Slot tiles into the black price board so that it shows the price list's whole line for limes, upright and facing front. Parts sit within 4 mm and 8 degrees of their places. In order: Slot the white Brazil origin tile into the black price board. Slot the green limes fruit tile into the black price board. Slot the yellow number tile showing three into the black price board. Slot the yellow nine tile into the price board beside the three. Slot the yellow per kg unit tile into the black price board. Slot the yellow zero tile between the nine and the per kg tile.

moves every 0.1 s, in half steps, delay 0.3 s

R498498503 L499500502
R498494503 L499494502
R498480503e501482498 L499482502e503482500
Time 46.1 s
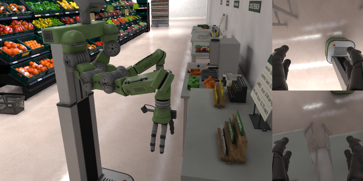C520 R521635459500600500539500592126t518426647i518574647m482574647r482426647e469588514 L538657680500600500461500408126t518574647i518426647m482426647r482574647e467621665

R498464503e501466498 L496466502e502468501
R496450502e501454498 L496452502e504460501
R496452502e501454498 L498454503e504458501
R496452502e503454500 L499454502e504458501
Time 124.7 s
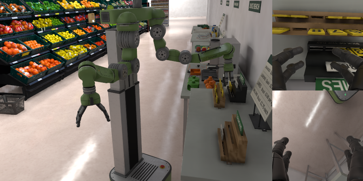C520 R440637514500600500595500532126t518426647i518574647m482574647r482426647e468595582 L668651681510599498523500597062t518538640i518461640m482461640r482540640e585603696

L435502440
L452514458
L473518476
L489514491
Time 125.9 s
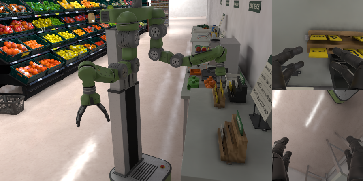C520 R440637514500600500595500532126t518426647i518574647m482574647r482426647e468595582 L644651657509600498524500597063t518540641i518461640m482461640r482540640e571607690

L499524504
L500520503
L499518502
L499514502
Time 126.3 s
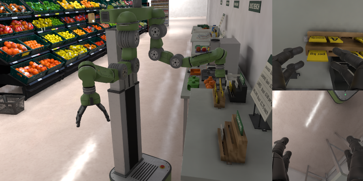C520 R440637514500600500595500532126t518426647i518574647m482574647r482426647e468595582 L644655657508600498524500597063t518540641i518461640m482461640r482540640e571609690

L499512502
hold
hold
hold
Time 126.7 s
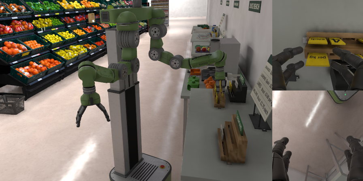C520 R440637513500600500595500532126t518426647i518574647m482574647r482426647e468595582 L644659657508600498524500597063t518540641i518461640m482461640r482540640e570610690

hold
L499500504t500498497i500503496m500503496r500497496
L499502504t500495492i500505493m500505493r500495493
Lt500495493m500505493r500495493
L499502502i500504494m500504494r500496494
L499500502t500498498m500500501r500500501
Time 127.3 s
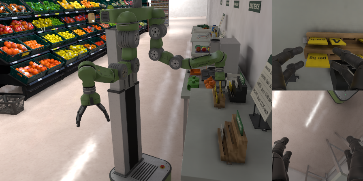C520 R440637514500600500595500532126t518426647i518574647m482574647r482426647e468595582 L644660657508600498524500597062t518539640i518462640m482462640r482539640e570611690

L500496503
L500486503t500498498
L499478502t500499503i500503500m500506497r500494497
L498466503t500498504i500507498m500510495r500490495
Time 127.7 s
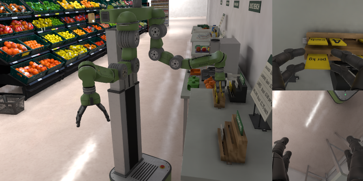C520 R440637514500600500595500532126t518426647i518574647m482574647r482426647e468595582 L644660657508600498524500597050t518534633i518468632m482465633r482535633e570611691

L501456506t500495502i500511496m500514493r500486493
L514460511t500495498i500508497m500509495r500491495
L531472519t500501495i500494501m500495500r500505500
L554484529m500491502
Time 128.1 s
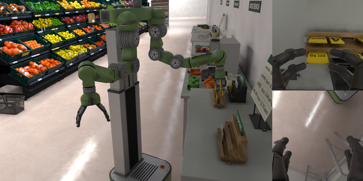C520 R440637514500600500595500532126t518426647i518574647m482574647r482426647e468595582 L644656657508600498524500597046t518532635i518470631m482469632r482531633e571609690

L571490539
L576492549
L573496556
L561502562
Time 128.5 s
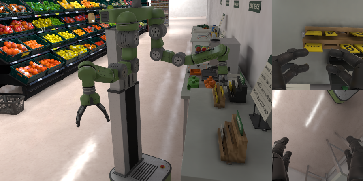C520 R440637513500600500595500532126t518426647i518574647m482574647r482426647e468595582 L651649660508600498524500597043t518531631i518472630m482472630r482528630e577605690

L545508563
L526512551
L513514535
L505508519
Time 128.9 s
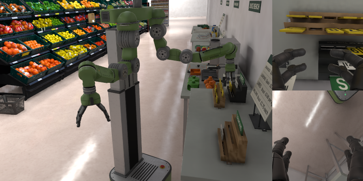C520 R441637513500600500595500532126t518426647i518574647m482574647r482426647e468595582 L667649671507600498524501597048t518532630i518468630m482468631r482532631e589600692

L501502506
hold
hold
L493494489t500502503i500497504m500497504r500503504
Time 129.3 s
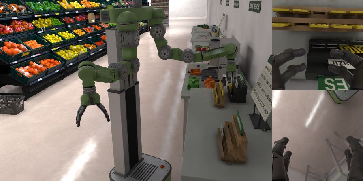C520 R440637514500600500595500532126t518426647i518574647m482574647r482426647e468595582 L671651679508600497524501597048t518532630i518468630m482468631r482532631e591600695

L485488473t500505508i500493509m500493509r500507509
L471484452t500506509i500493509m500493509r500507509
L459486438
L441492436t500504503e460516479
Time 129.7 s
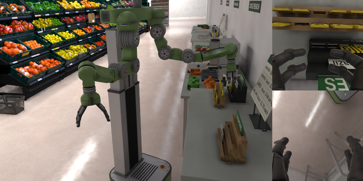C520 R440637514500600500595500532126t518426647i518574647m482574647r482426647e468595582 L671651678508600498524500597049t518532631i518467631m482468631r482532631e591600695

L427496441500500500500t500502501i500500501e451522482
L423502453t500502501
L427506467t500499500
L442512480t500499500
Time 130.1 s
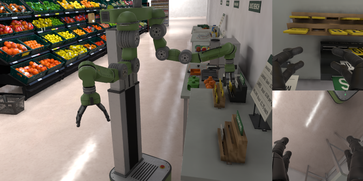C520 R440637514500600500595500532126t518426647i518574647m482574647r482426647e468595582 L662649666509600498524500597062t518538640i518460640m482460640r482539640e585602691

L460512489
L481508495
hold
hold
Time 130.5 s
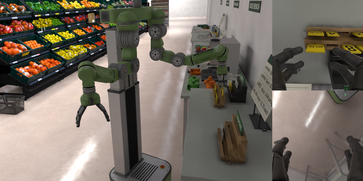C520 R440637514500600500595500532126t518426647i518574647m482574647r482426647e468595582 L647650658509600498523500597063t518539641i518460641m482460640r482539640e573606690

hold
hold
hold
L499498504
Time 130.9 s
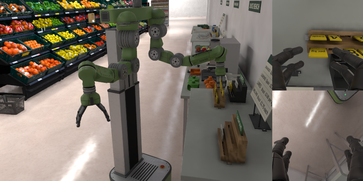C520 R440637513500600500595500532126t518426647i518574647m482574647r482426647e468595582 L644651657509600498524500597063t518539641i518460641m482460640r482539640e571607690

L499498504
hold
L499500504
hold
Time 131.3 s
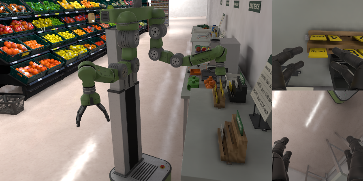C520 R440637514500600500595500532126t518426647i518574647m482574647r482426647e468595582 L644651657508600498524500597063t518539641i518460641m482460640r482539640e571607690

hold
L499510504
L501522506
L500526503
L500524503
L499522502
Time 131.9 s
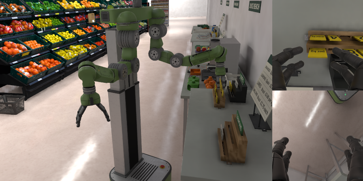C520 R440637514500600500595500532126t518426647i518574647m482574647r482426647e468595582 L644651657508600498524500597063t518539641i518460641m482460640r482539640e571607690

L499518504
L500514503
L499512502
L499506502
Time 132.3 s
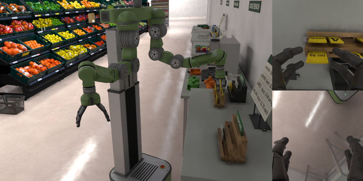C520 R440637514500600500595500532126t518426647i518574647m482574647r482426647e468595582 L644657657508600498524500597063t518539641i518460641m482460640r482539640e571610690

hold
hold
L498502503t500496495i500505493m500505493r500495493
L499504502t500495493
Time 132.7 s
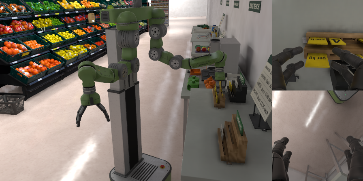C520 R440637514500600500595500532126t518426647i518574647m482574647r482426647e468595582 L644660657508600498524500597063t518539641i518460641m482460640r482539640e570611690

L499504502i500505493m500505493r500495493
L500504503t500498496i500504495m500500499r500500499
Lm500500501r500501501
Lt500499498
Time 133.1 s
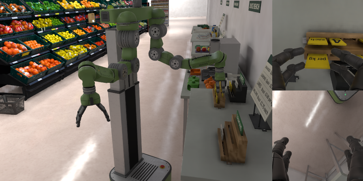C520 R440637514500600500595500532126t518426647i518574647m482574647r482426647e468595582 L644660657508600498524500597053t518535635i518465635m482465634r482535635e570611691

Lt500498497m500500501r500500501
L498498503t500499502i500502499m500505498r500495498
L498496503t500498502i500506498m500509496r500490496
L500492503t500499499i500499500m500502498r500498498
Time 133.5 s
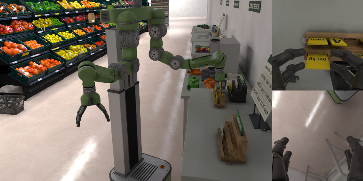C520 R440637514500600500595500532126t518426647i518574647m482574647r482426647e468595582 L645661657508600498524500597048t518533632i518469631m482464635r482536635e570611690

L500484503t500499499i500502500m500503500r500497500
L500476503t500497499i500504499m500507500r500493500
L499466502t500496499i500508497m500511498r500489498
L498462503t500496499i500506498m500510498r500490498
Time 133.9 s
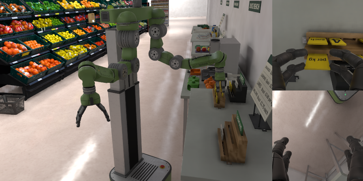C520 R440637514500600500595500532126t518426647i518574647m482574647r482426647e468595582 L644660657508600498524500597044t518531632i518471630m482466633r482534633e570611691

L498474503t500503499i500494502m500502496r500497496
Lm500503496
Lm500503495r500497495
L500500503t500501500m500504497
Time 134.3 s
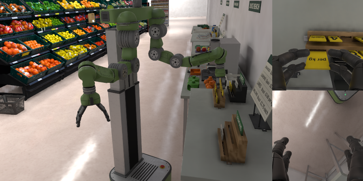C520 R440637514500600500595500532126t518426647i518574647m482574647r482426647e468595582 L644653657509600498524500597034t518527631i518477628m482466634r482534634e571608690

Lm500505497r500495497
hold
Lm500505498r500494498
L502498507m500506499r500494499
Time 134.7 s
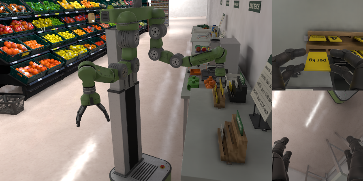C520 R440637514500600500595500532126t518426647i518574647m482574647r482426647e468595582 L644653657508600498524500597046t518532631i518469631m482466630r482534630e571607690

L513494515
L526492525m500507499r500493499
L542492540
L555492553m500508499r500492499
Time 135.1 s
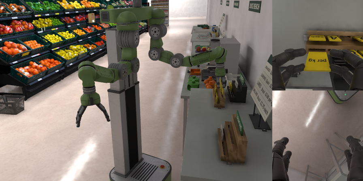C520 R440637513500600500595500532126t518426647i518574647m482574647r482426647e468595582 L645652658508600498524500597046t518531631i518469631m482466630r482534630e571607690

L565492560
L566494561500500497500m500509499
L563498559m500509499r500491499
L555502550
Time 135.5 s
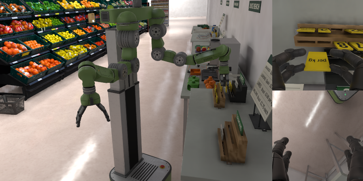C520 R440637513500600500595500532126t518426647i518574647m482574647r482426647e468595582 L655651666508600498524500597046t518531631i518469631m482466630r482534630e578605692

L540508536r500490499
L526510522m500510498r500490498
L513504510
L502500504r500489497
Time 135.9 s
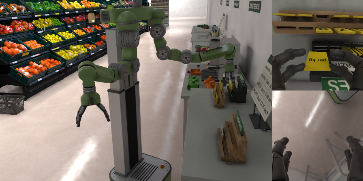C520 R440637514500600500595500532126t518426647i518574647m482574647r482426647e468595582 L668651677508600497524501597046t518531631i518469631m482466631r482534631e588602695

Lm500511497
hold
Lm500512497
Lm500512496r500488496
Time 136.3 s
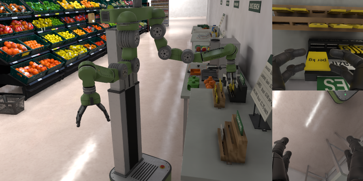C520 R440637514500600500595500532126t518426647i518574647m482574647r482426647e468595582 L671653679509600498524500597046t518531631i518469631m482466631r482533632e591601695

hold
L500498500m500512496
Lm500513496r500487496
Lr500487495
hold
L498500503m500513495
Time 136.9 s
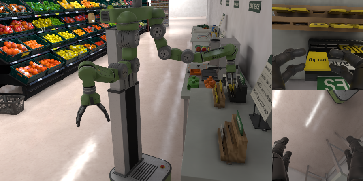C520 R440637514500600500595500532126t518426647i518574647m482574647r482426647e468595582 L671652679509600498524500597046t518531631i518469631m482467631r482533631e591601695

L500516503m500514495r500487495
L502536504500498497500r500486495
L500546503
L500546503m500514495
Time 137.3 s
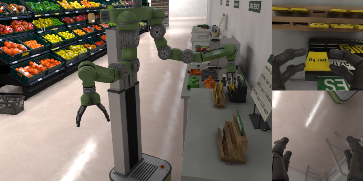C520 R440637514500600500595500532126t518426647i518574647m482574647r482426647e468595582 L671653679509600498524500597046t518531631i518469631m482467631r482533631e591601695

L500536503
L499528502m500515495r500485495
L499520502
L499514502
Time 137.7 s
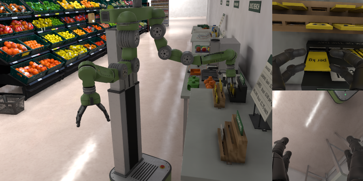C520 R440637514500600500595500532126t518426647i518574647m482574647r482426647e468595582 L672663679510599498523500597046t518531631i518469631m482467631r482533631e590605695

L499514502m500515494
L498520503m500516494r500484494e500512500
L498516503e500512500
L499506502
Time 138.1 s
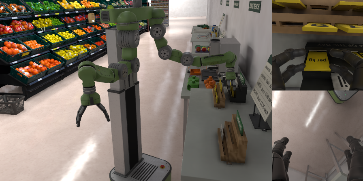C520 R440637514500600500595500532126t518426647i518574647m482574647r482426647e468595582 L672667679510599498523500597046t518531631i518469631m482467631r482533631e590606696

hold
Lm500516494r500483494
Lt500501501i500498502m500515496r500484496
L499502502t500505506i500492509m500511506r500488506
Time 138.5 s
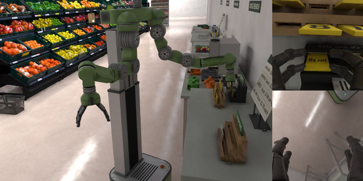C520 R440637514500600500595500532126t518426647i518574647m482574647r482426647e468595582 L672670679510599498523500597046t518531631i518469631m482467631r482533631e590608696

L499506502t500510514i500488515m500507516r500492516
L499506502t500510513m500507515r500493515
L498506503m500506511r500494511
Lt500503503m500504505r500496505
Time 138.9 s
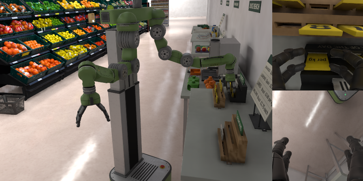C520 R440637514500600500595500532126t518426647i518574647m482574647r482426647e468595582 L672670679510599498523500597051t518533633i518466634m482467632r482533633e590608696

L498506503t500503502m500502503r500498503
Lt500499500m500501501r500500501
L499500502t500500499m500499499r500501499
L500494503m500498498r500503498
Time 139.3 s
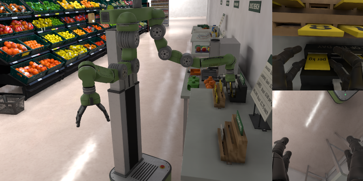C520 R440637514500600500595500532126t518426647i518574647m482574647r482426647e468595582 L672671679511599498523500597070t518543647i518456646m482465650r482534650e590609696

L500490503m500496497r500504497
L499482502m500494497r500506497
L499474502m500494497r500506497
L499478502m500495498r500505498
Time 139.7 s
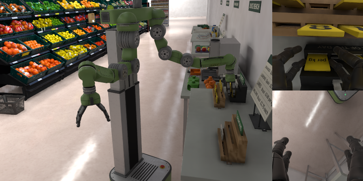C520 R440637514500600500595500532126t518426647i518574647m482574647r482426647e468595582 L672671679510599498523500597071t518543646i518457646m482464649r482536649e590609696

hold
Lm500498500r500502500
hold
hold
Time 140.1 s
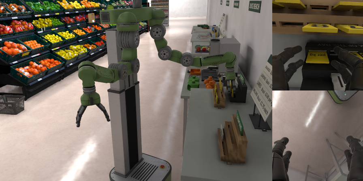C520 R440637514500600500595500532126t518426647i518574647m482574647r482426647e468595582 L672667679510599498523500597071t518544646i518457646m482458646r482542646e590607696

hold
hold
hold
hold
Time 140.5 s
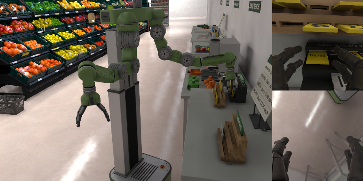C520 R440637514500600500595500532126t518426647i518574647m482574647r482426647e468595582 L672667679510599498523500597071t518544646i518457646m482457646r482543646e590607695

hold
L499474502t500496495i500504494m500504494r500496494
L499452504t500492490i500510487m500510487r500490487
L498448519t500488486i500511486m500512486r500489486
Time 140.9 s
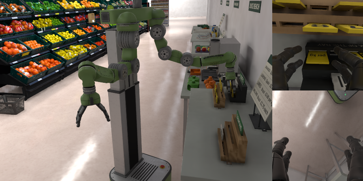C520 R440637514500600500595500532126t518426647i518574647m482574647r482426647e468595582 L672667679510599498523500597071t518544646i518457646m482457646r482543646e590607695

L493456538t500490490i500510490m500510490r500490490
L485460559t500494498i500500501m500500501r500500501
L476464577500500503500t500501505i500502502m500502502r500498502
L467470586t500506503i500502498m500502498r500498498
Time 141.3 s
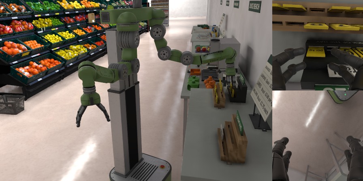C520 R440637513500600500595500532126t518426647i518574647m482574647r482426647e468595582 L672658681511599498523500597049t518533634i518468633m482468633r482532634e590605696

L458480587t500501496i500502496m500502496r500498496
L454490586t500497494
L451498583t500495496i500500499m500500499r500500499
L448512581500502503500t500499500i500505498m500504498r500495498
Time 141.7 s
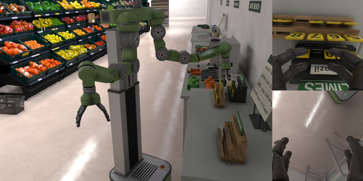C520 R440637514500600500595500532126t518426647i518574647m482574647r482426647e468595582 L666651698510599498523500597047t518534636i518471633m482471633r482529633e586604702

L448526576t500501500i500501500m500501500r500499500
L458544564t500499499
L472556546t500498499
L488552526
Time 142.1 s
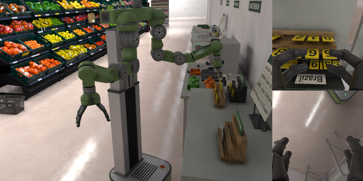C520 R440637514500600500595500532126t518426647i518574647m482574647r482426647e468595582 L656652716509600497524500597041t518530631i518473630m482473630r482527630e577608709

L501540511
L503522502
hold
hold
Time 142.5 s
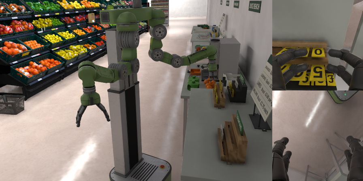C520 R440637514500600500595500532126t518426647i518574647m482574647r482426647e468595582 L651662724509600497524501597041t518529631i518472631m482472631r482528631e571613712

L498498503
hold
hold
hold
